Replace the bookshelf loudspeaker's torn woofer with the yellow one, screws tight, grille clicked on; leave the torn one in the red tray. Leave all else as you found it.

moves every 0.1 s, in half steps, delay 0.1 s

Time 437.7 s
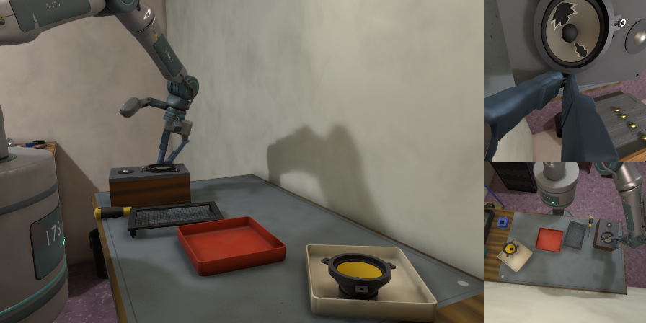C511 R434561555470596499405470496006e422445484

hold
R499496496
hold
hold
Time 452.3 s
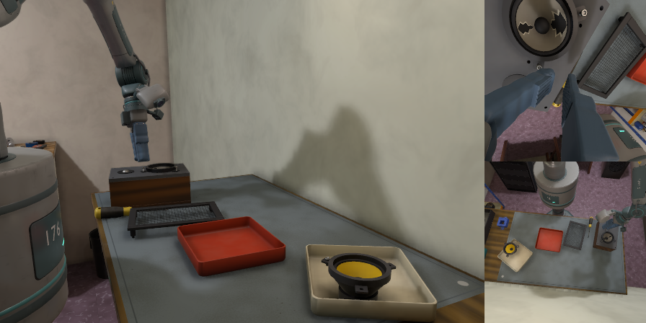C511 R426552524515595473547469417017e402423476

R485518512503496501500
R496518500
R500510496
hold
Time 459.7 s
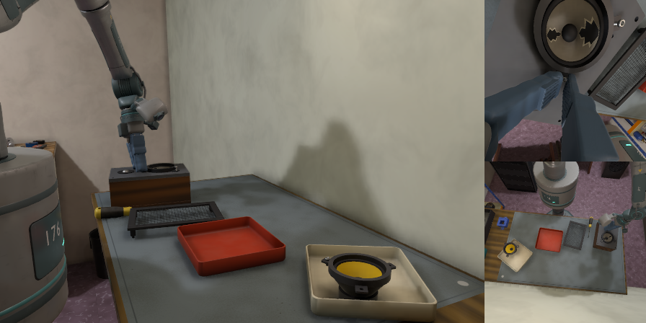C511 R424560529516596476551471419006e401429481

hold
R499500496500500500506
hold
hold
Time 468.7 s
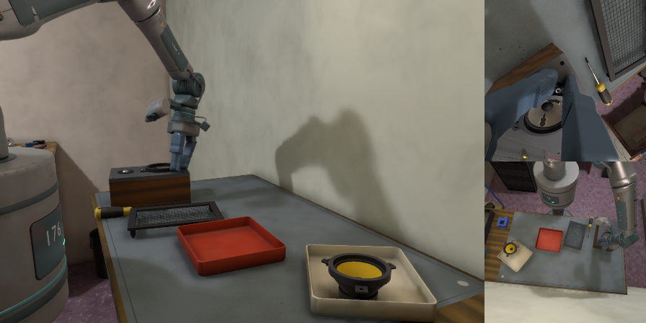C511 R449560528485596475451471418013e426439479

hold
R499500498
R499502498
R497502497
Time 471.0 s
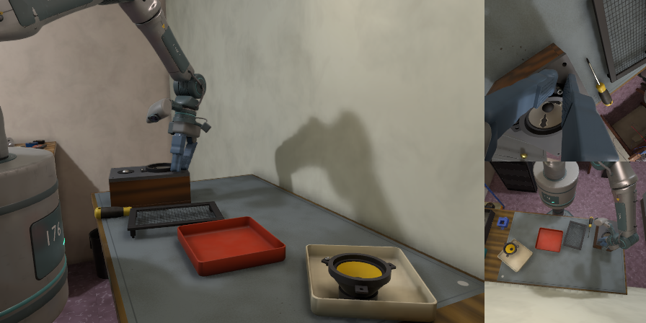C511 R450561529484596475452470418013e426440479

hold
R497496497
hold
hold
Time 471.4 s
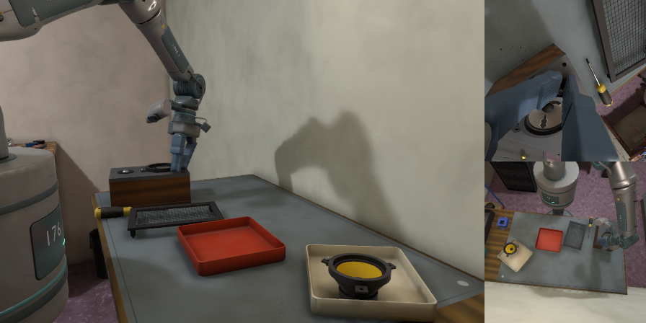C511 R450561529485596474452470418007e426440479

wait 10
R499496498
R499492498
R499488498
R499486498
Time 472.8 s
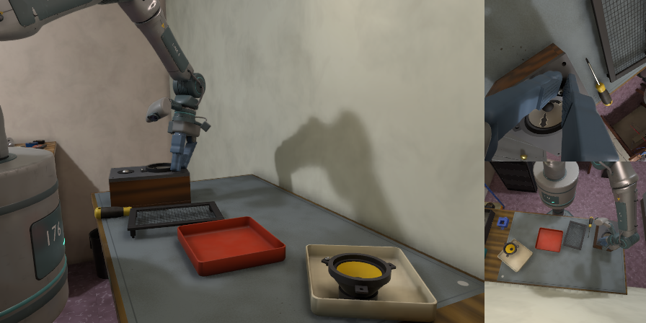C511 R450560529485596474452470418007e426439479

R499482496
R499478496
R497478499
R497480499
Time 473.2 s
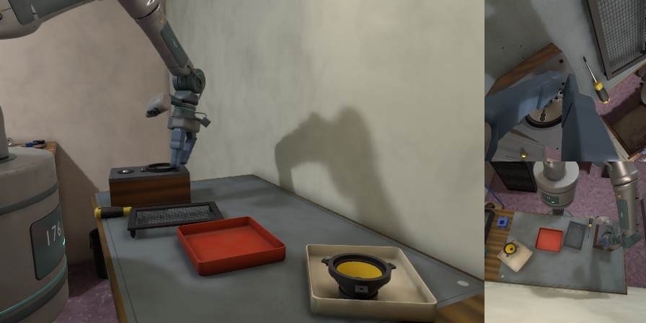C511 R450557529485596474451470418007e425437478

hold
R499494496
hold
hold
R512498476501506502500
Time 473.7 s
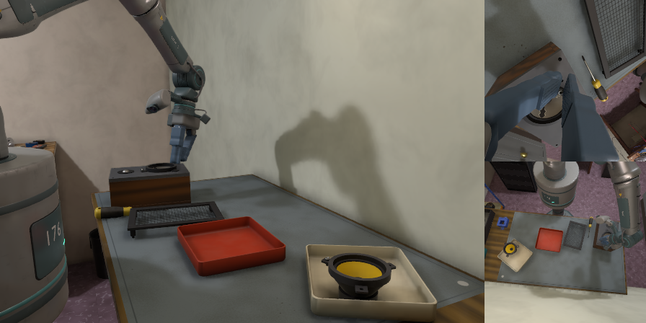C511 R450555529485596474451470418007e425436477

R526498453501512502500
R540498433501516502500
R544498422499518503500
R550500414499520503500
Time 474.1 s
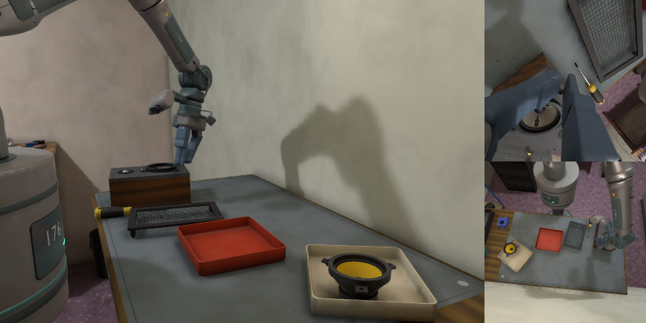C511 R455555520482595476446470422007e429433473

R553498410499522503500
R554498408497522503500
R554498410497522503500
R554500408497522503500
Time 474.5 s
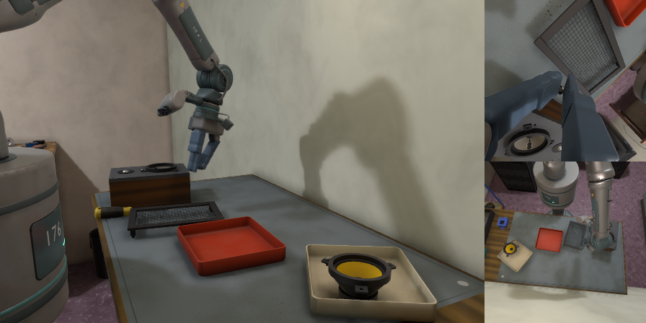C511 R465556504477595479436468430007e439428463

R554500408496522501500
R554500408498520501500
R554500410499520503500
R554500408497522503500
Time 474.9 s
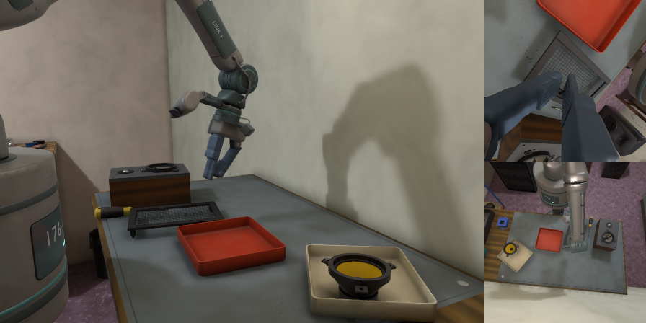C511 R479556481470594482425466444007e449426451

R554500408496522501500
R554500408496522501500
R554500410499522503500
R554500410499522503500
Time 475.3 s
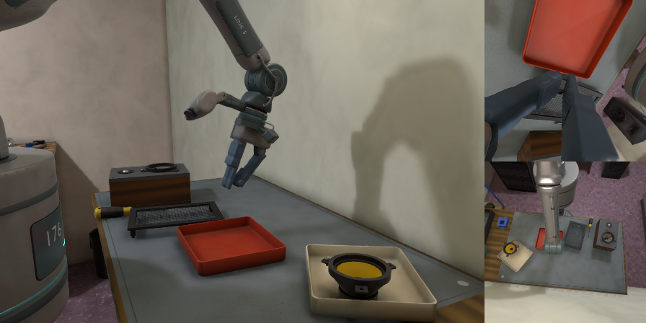C511 R490557464466593486418463456007e458426439

R554500408496522501500
R554500408496522501500
R554500410499520503500
R556500409499520503500
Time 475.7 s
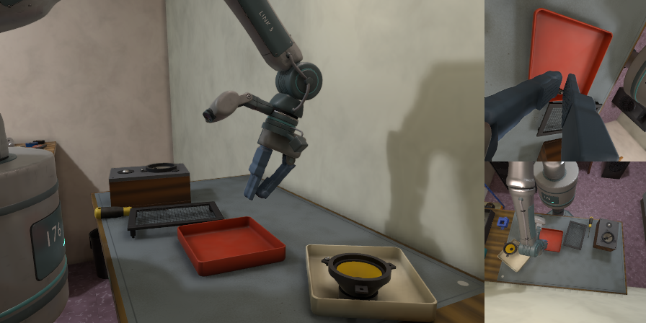C511 R503557442461592492412460473007e467429426

R554500410496522501500
R553500410496522501500
R554500410499522503500
R554502410499522503500
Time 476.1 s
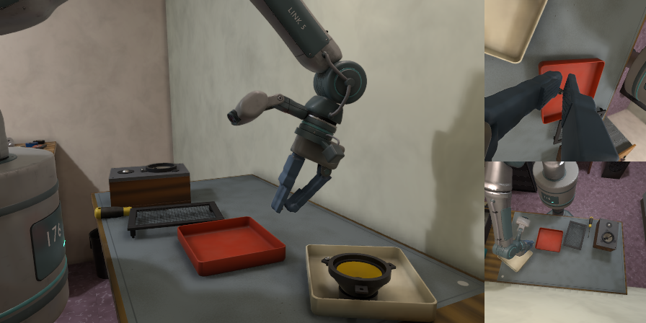C511 R516558422458591497410458488007e474435412

R555502411498522501500
R553500412496522501500
R553500412497520503500
R549504418499520503500
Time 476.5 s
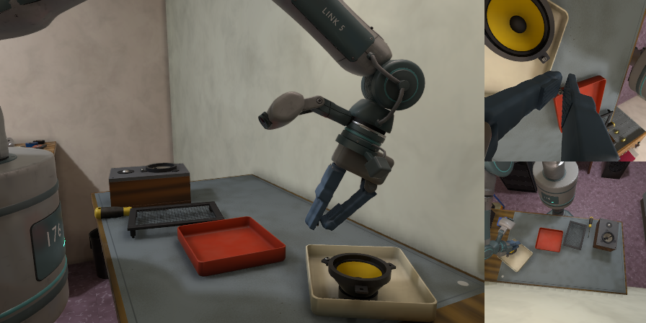C511 R528558402456590504410456504007e480445399

R543510429498518501500
R530514445497512499500
R519518462497508499500
R509520479
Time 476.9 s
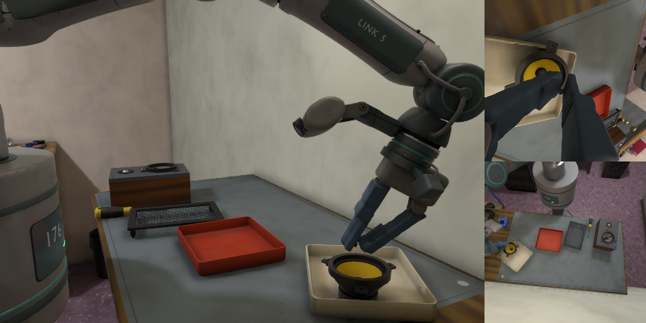C511 R538561386455589509413454516007e484458388

R503520492500502500500
R498512501
R496502501
R496496501499500498500
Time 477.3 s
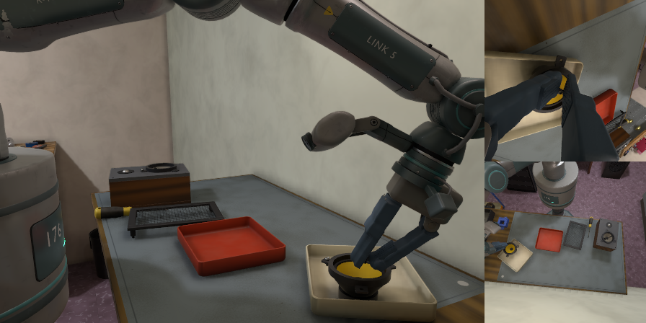C511 R540565383455589510413454518007e485464386

hold
hold
hold
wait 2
R496498506
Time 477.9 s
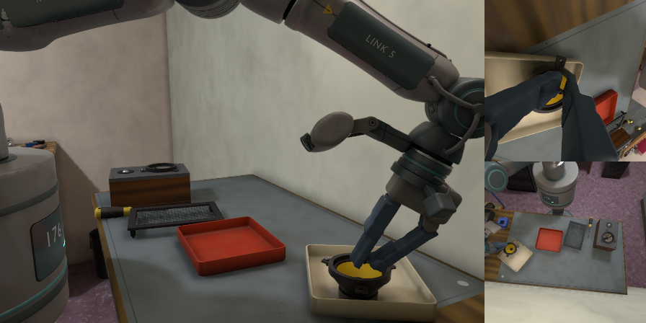C511 R540565383455589510413454518007e485463386

hold
hold
R496496501
hold
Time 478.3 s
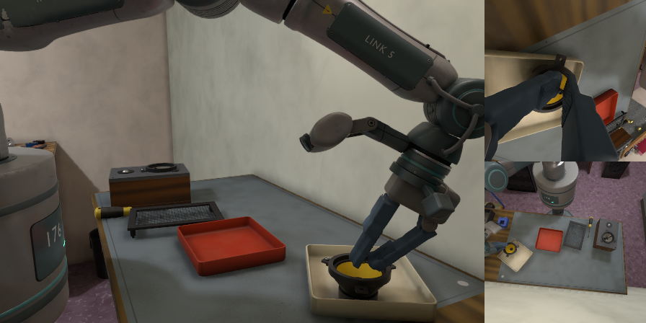C511 R540565383455589510413454518007e485463386

hold
R496498495
R493500488
R490500480
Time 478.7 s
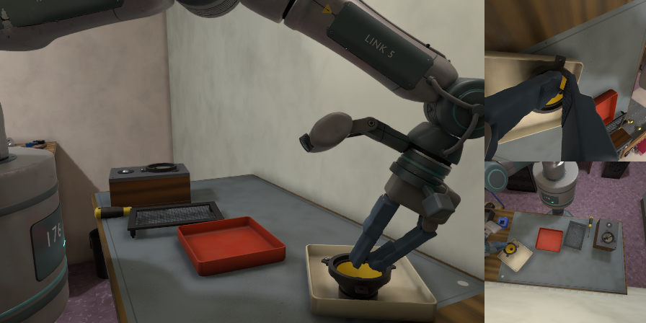C511 R540565383455589510413454518007e485463386

R489500477
R486502475500502500500
R488502475
R491504482
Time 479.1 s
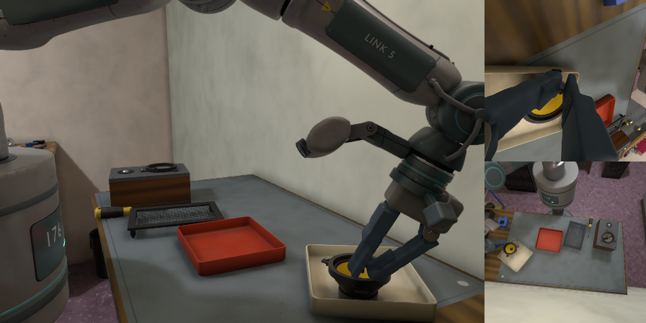C511 R537566377455589510413454519007e484462383

R494506490
R494508496
R496510500
R496508501
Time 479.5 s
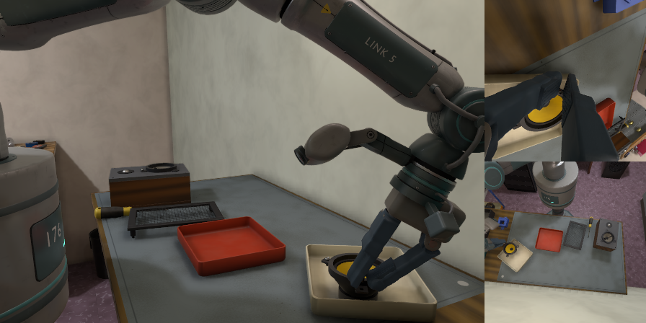C511 R537568375455589510413454519007e484462382

R498506501
R498502501
R496500501
hold
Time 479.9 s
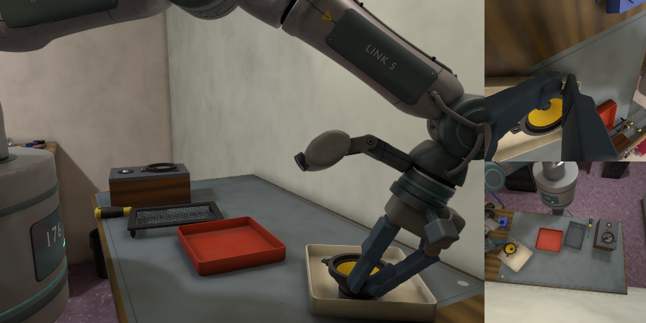C511 R537570375455589510413454519007e485464381

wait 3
R499498503
R497500503
R496502501
hold
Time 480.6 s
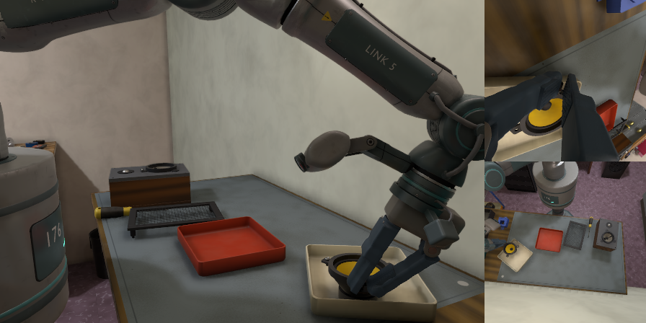C511 R537570375455589510413454519007e485464382

R498500501
hold
R499500503
R498500501
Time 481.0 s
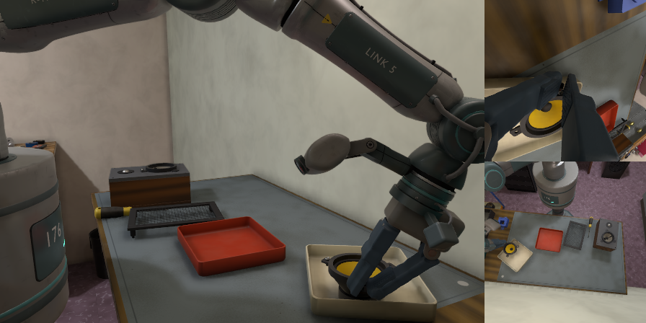C511 R537571375455589510413454519007e485465381

R496500501
R496496501
hold
hold
hold
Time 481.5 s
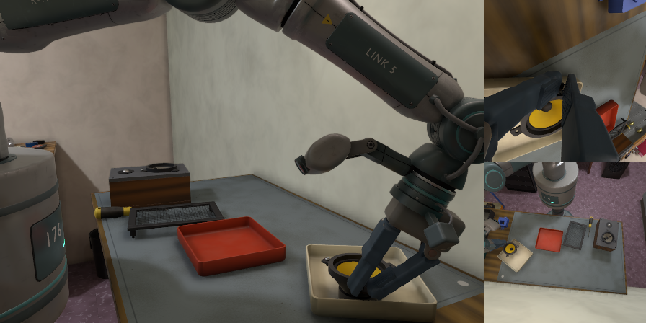C511 R537571375455589510413454519007e485465381

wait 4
R496494501
R496492501
hold
R496496501
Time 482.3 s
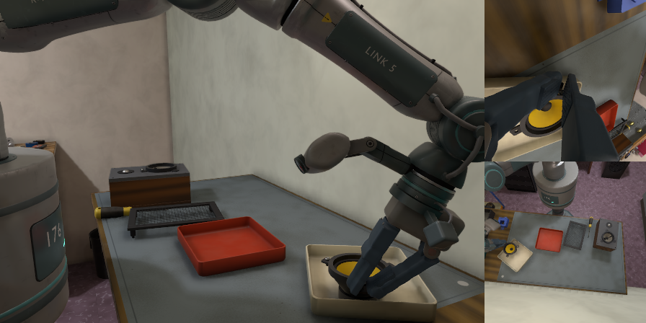C511 R537571375455589510413454519007e485464381

R494496502
R494496502
hold
hold
